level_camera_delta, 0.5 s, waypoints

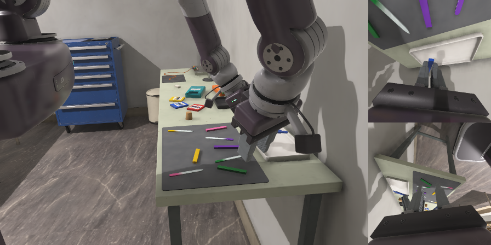R 118 239 442, -5 88 47, -87 20 -45, 30. L 202 307 707, 55 82 -18, 41 -8 91, 12. Base. Camera 385, -2 38 93, 100 5 0

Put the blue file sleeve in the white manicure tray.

R486495416503539507500 L530529521494496510488 B500500500
